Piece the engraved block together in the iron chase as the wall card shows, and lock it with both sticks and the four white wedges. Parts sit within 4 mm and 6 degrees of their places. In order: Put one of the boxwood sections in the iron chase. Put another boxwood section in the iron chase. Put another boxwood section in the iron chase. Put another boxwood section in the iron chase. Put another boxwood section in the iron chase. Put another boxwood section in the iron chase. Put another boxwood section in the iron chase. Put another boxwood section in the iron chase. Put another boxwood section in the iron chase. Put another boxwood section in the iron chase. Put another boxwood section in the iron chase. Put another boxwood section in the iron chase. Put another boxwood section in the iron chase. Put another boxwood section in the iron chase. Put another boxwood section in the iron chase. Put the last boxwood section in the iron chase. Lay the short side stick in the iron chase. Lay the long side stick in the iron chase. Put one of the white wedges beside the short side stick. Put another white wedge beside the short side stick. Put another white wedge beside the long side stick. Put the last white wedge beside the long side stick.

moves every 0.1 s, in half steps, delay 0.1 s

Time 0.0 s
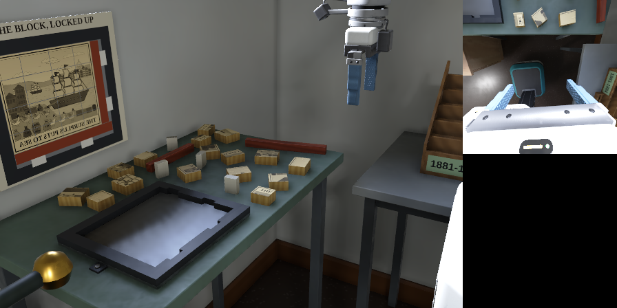C522 R559555461500600500550500586110e593439395

hold
B500500497
B500500490
B500500479
B500500465
R501500502 B500500451
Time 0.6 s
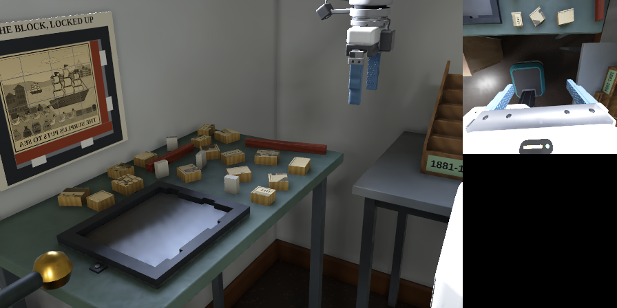C522 R560555462500600500552500585110e593439396

R503500501 B500500438
B500499427
B500499416
B500499406
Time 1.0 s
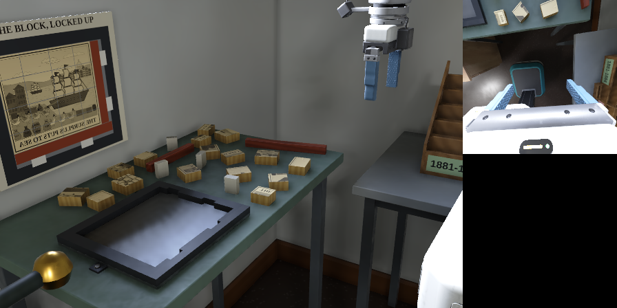C522 R572555468500600500563500578110e596439397

R501500502 B500499399
B500499393
B501497389
R501500502500502500500 B501497384
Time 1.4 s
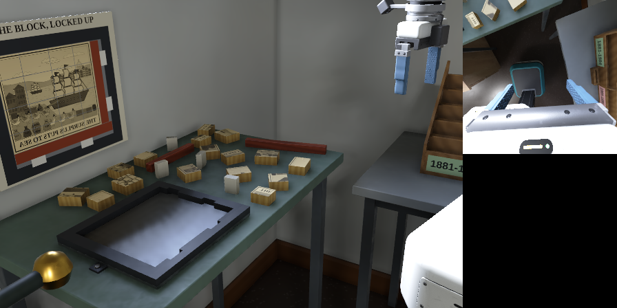C522 R592555474500600500577500563110e600439400

B499498384
R500498494 B499497385
B502493393
B500496399
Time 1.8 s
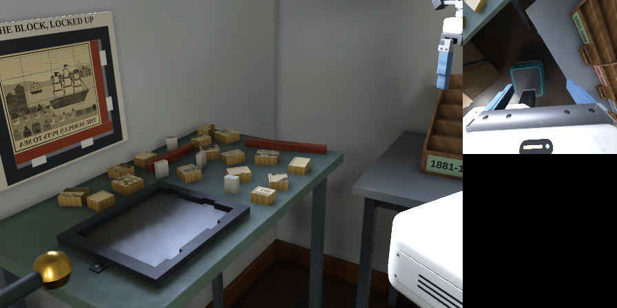C522 R618555476500600501591500541110e607439402

B498497404
B500492417
B500492426
R499502503 B499494432
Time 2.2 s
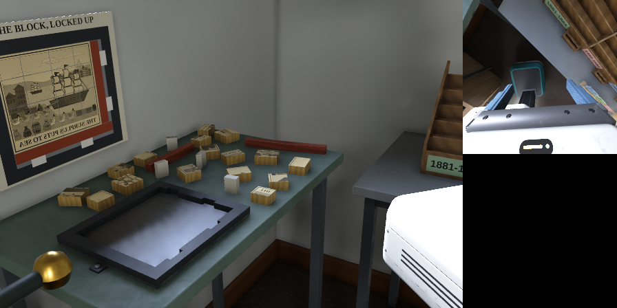C522 R638556474500600500598500522110e612439403

B501491442
B501491456
B500492469
R494496496500498500500
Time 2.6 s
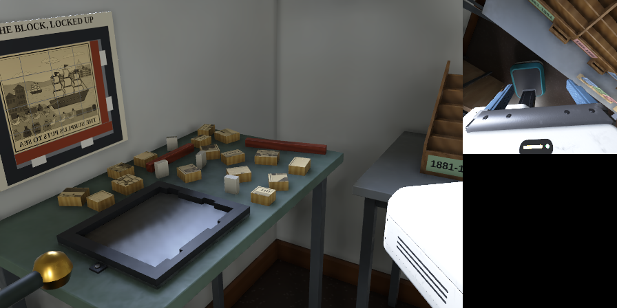C522 R649556470500600500600500510110e616439403

R498498501500498500500 B504491494
R500502504 B509491509
B516492528
B522493550
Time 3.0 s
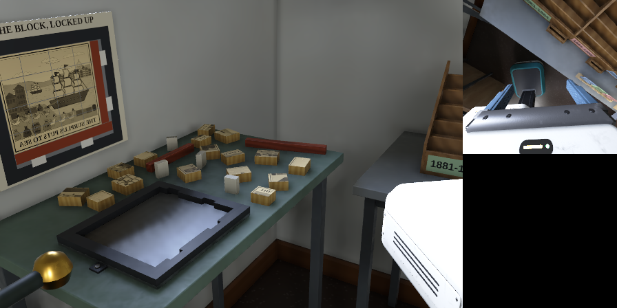C522 R651555471500600500600500508110e616439405

B528494573
R499500503 B533496592
R496500501 B538498609
B542501622
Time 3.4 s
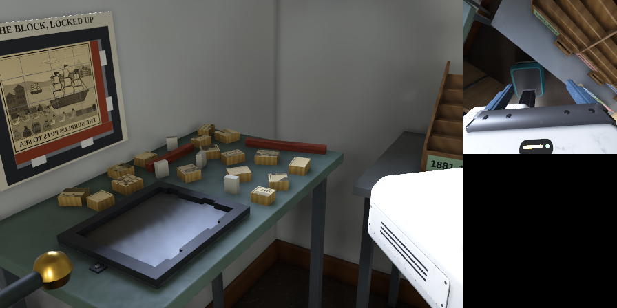C522 R640555487500600500599500517110e613439416

R498500501500498500500 B546503631
R498500501 B548504635
B550507636
B550509632
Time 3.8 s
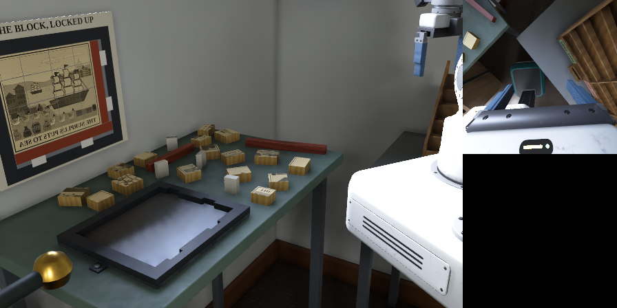C522 R612555509499600500592500540110e602439434

B547508625
B543510616
B543516589
B536513568
